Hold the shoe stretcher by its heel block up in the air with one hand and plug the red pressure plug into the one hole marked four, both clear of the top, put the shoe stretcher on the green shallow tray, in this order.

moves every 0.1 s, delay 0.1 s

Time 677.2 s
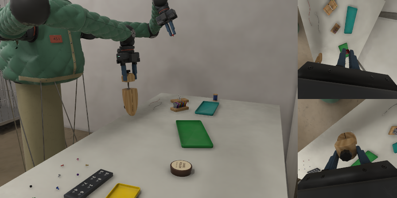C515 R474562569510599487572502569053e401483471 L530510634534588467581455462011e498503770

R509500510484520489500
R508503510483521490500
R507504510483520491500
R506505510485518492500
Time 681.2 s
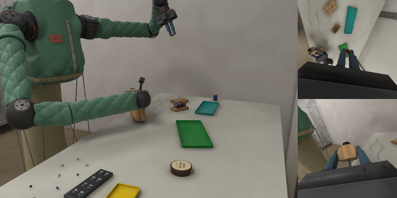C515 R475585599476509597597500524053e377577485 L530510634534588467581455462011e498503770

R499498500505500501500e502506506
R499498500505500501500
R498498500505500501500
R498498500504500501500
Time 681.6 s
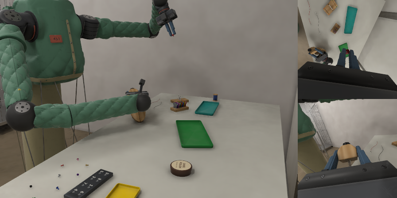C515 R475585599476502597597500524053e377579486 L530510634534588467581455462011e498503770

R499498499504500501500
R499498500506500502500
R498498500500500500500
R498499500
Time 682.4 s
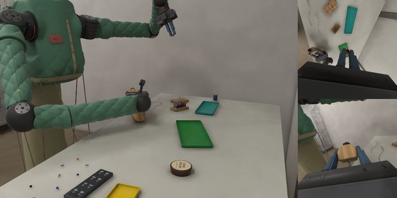C515 R475585599475500597597500525053e376580487 L531510634534588467581455462011e498503770

R499489500503500501500
R498481500506500501500
R499474500508500502500
R500471499508501505500
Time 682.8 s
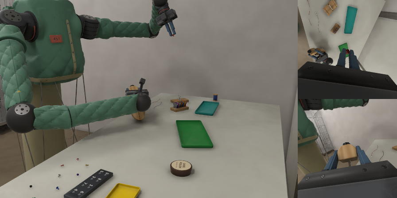C515 R475580599476493597597500524053e376581488 L531510634534588467581455462011e498503770

R502472498507501510500
R506478495504502516500e503495497
R509483494500502522500
R510487493497503526500
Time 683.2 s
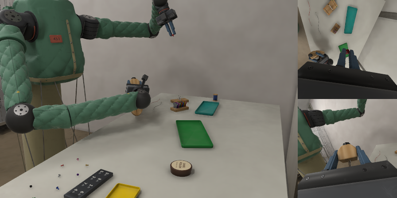C515 R477570598479482596596512523053e375582488 L530510634534588467581455462011e498503770

R511488492496503527500
R511490492497502528500
R512489492498502529500
R511491493499503529500e504481488
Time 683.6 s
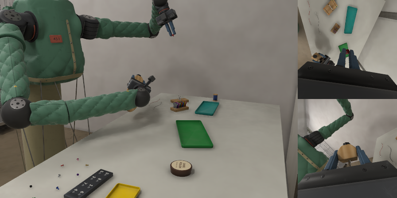C515 R482565595491480598582554519053e375575482 L530510634534588467581455462011e498503770

R511491492500503528500e504480488
R511492492500502528500
R512492491501502529500 L498498499
R512492492502502529500 L496498496
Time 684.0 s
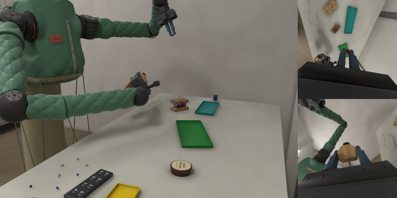C515 R487563592502479598557581516053e375567476 L530510634534588467581455462011e498503770

R511493493503502529500 L493497491
R511492492504502529500 L486496478
R511494491505502528500 L479495466499500500500
R512494490506501528500e505486495 L473494455499500501500
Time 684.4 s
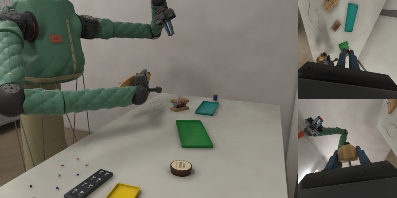C515 R493560588516478596514597520053e375560472 L527509628534588467581455462011e502505765

R512495491507501528500e506485495 L469493449
R511495492508502527500e505488496 L468492447
R511495493508502528500e505488496 L466492446499500500500
R511495492509501528500e506488497 L466492447498500501500
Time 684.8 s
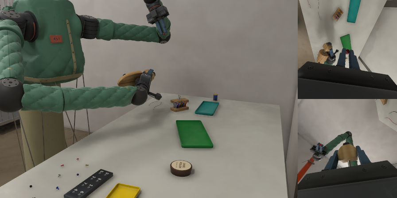C515 R499559584527476593475592531053e376555470 L515507606533588466581455463011e518512740

R510496492510501527500e505489497 L468492449
R511497492511501527500 L468493449499500501500
R511497492511501526500 L469494449e515497433
R511497491512501526500 L474498452499500500500e510481448
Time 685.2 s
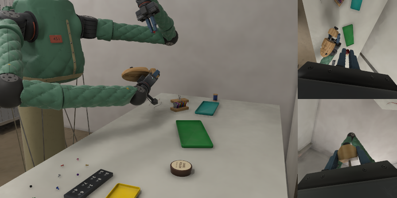C515 R505558581538475589442569544053e377550468 L502504584532588465582456464011e528513709

R511498491513501525500 L480504457e507470467
R511499492513501525500 L486511465e504485474
R511498492514501525500 L492516468e503503475
R511500492514501523500 L496521470
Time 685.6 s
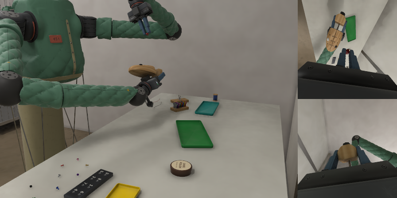C515 R510558577548474584423533555053e377547467 L495508567532588464582455464011e532503691

R510500493513501520500 L497522471499500500500
R507500495509501514500 L497520473
R503498497505501509500 L497518476
R500498499502501505500 L497512482
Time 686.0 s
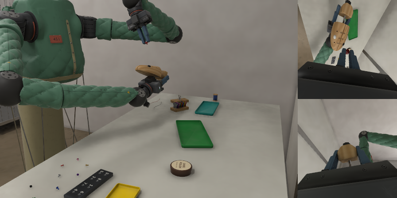C515 R514559574555473579419505558053e377548467 L494516556532588464582456464011e532508680

L497506490
R499498501500500500500 L497502496
hold
hold
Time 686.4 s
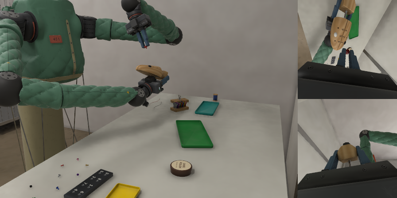C515 R514559574557473578419500559053e377548467 L493520550532587463582455464011e532510676

R499498500
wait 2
L499498501
R498497501
hold
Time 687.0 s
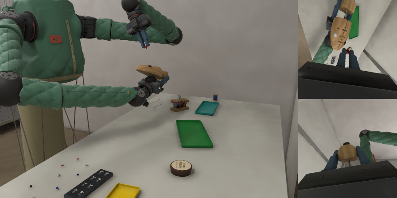C515 R514559574557473578419500559053e377548467 L494520550532587463582455464011e532511676

hold
hold
L496501502
R499498501 L493504503
L488509505501501499500
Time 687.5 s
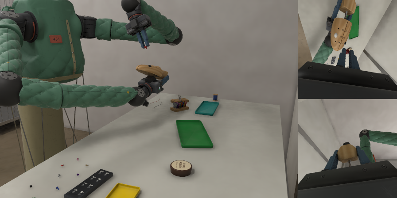C515 R514558574557473578419500559053e377548467 L493521551532587463582455464011e532511676

L483513506
L482516505501502499500
L483518504
L489517502501501499500
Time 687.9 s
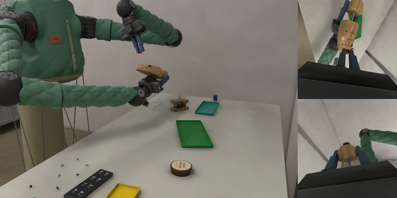C515 R514558574557473578419500559053e377548467 L487527553532588464581455462011e531514676

L494514500
L498509499
L499504499
L500501500
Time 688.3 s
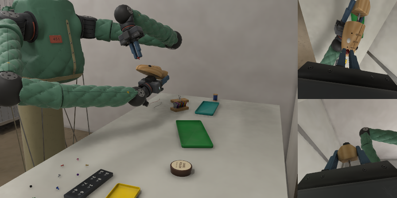C515 R514558574557473578419500559053e377548467 L485533553533588464580454461011e531517675

L499499500
hold
hold
L499500499
L500502499
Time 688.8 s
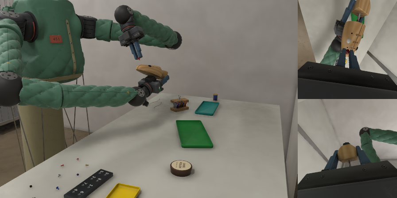C515 R514558574557473578419500559053e377548467 L485533553533588464580454461011e531517675

L501505498
L502507497
L502507496
L502506497
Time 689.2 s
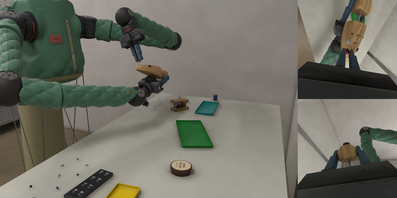C515 R514558574557473578419500559053e377548467 L486536552533588464580454461011e531519675

L501504498
L500501499
hold
hold
L498499500
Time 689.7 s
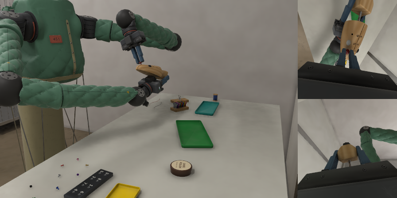C515 R514558574557473578419500559053e377548467 L487538551533588464580454461011e530520675

hold
L499500500
L500501499
L500501499
L499501499
L500502499
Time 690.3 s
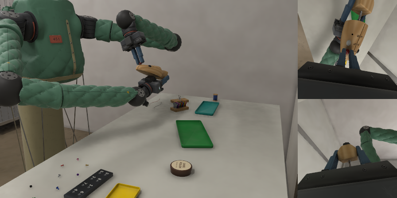C515 R514558574557473578419500559053e377548467 L488539550532588464580454461011e530520675

L500503498501500500500
L500503498
L500504497501499499500
L500504497502499499500
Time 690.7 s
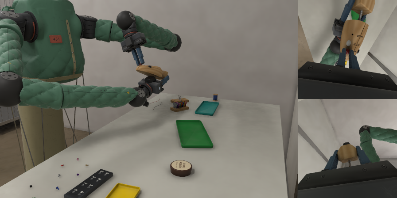C515 R514558574556472578419500558053e377548467 L488540549532588465580455461011e530521674

L500504497502499499500
L500504497501499499500
L500505497501499499500
L500505497502499499500
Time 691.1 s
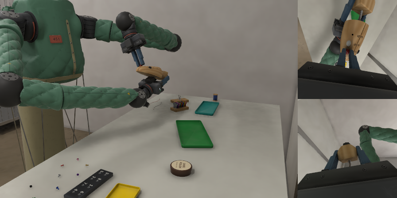C515 R514559574556471578418499558053e377549467 L488541549534588467580455461011e530521672

L501504498
hold
L500502499
hold
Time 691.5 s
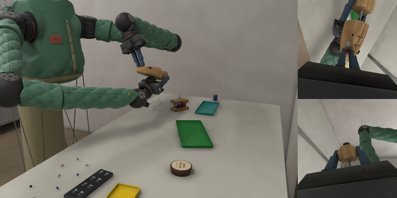C515 R514559573555470578418499558053e377549467 L488542548535588469580455461011e530521671

hold
L499499501499501500500e500500504
L499497503498501501500
L498496504498501501500
L498496504498501501500
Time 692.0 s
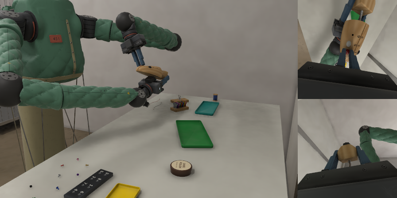C515 R514558574556472578419500558053e377548467 L488542549534588467580455461011e530520672

L498495502
L498495501
R499499500499500501500
hold
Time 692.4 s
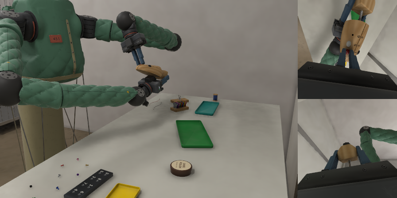C515 R514558574557473578419500559053e377548467 L488541549533588466580455461011e530520674

hold
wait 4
L498499500
L498499500500500500504
hold
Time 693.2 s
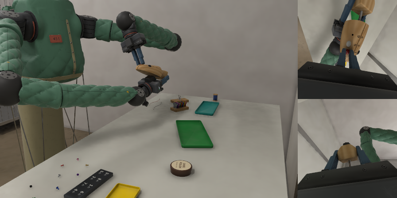C515 R514558574557474578419500559053e376547467 L488541549533588466580455461011e530520674

L498498500500500500510
L498499500500500500506
hold
hold
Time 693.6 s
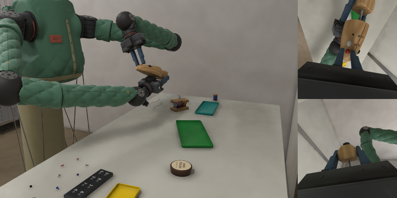C515 R514558574557474578419500559053e377547467 L488541549533588466580455461021e530520674

L499498501
hold
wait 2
L498497501500500500510
L497493502
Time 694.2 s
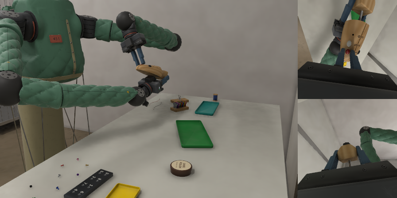C515 R514558574557474578419500559053e377547467 L488541549533588466580455461017e530520674

L496489504500501501540
R499498501 L499488507500502503535
L504489510501503507540
L512493512502505511533
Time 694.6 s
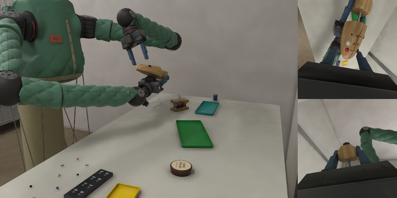C515 R514558574557474578419500559053e377547467 L488537551530589465581457460070e531519675

L518497512502508514528
L521500512501508517500
L521502512501508518500
L520507511502509518500
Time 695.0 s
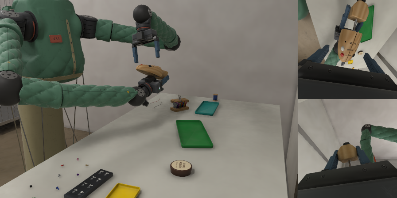C515 R514558574557474578419500559053e377547467 L495536556506594466583476450108e530521687

L516512508502509517500
L510518503502507514500
L503521498501505509500
L498521495501503504500
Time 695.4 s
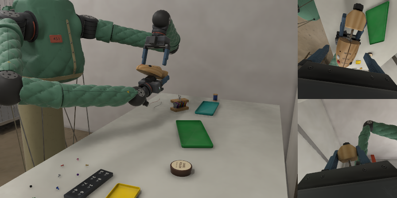C515 R514558574557474578419500559053e377547467 L502542559483593469581495441108e528526695

L495520494
L494516494500500500500
L495512496
hold
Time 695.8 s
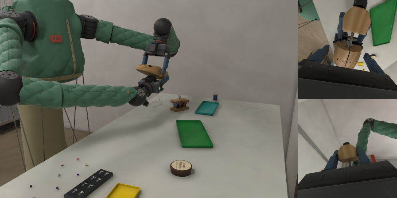C515 R514558574557474578419500559053e377547467 L501551557478593470579499439108e527531694

L498501500
hold
L498498500500500500486
L498498499
hold
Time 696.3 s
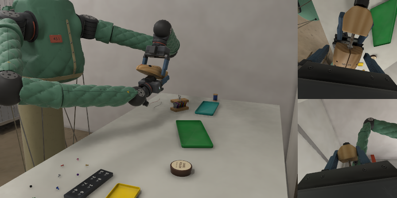C515 R514558574557474578419500559053e377547467 L501552557478593470579499439108e527532694

hold
hold
hold
L498499500500500500460
L498499500500500500460
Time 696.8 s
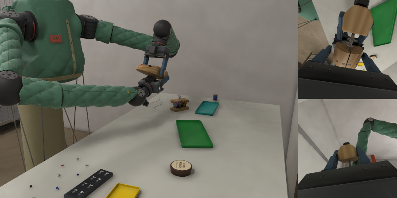C515 R514558574557474578419500559053e377547467 L501552556478593470579499439094e527532694

L498499500500500500490
L498499500500500500490
L498499500500500500490
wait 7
R499498500500499500516
hold
hold
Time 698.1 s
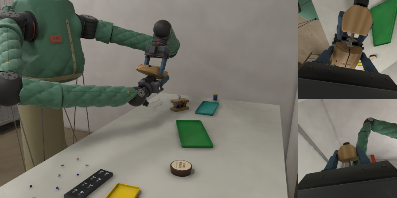C515 R514558574557474578419500559053e377548467 L501552556478593470579499439082e527533694

hold
L498498500
hold
R498499499499500501507
R496500497
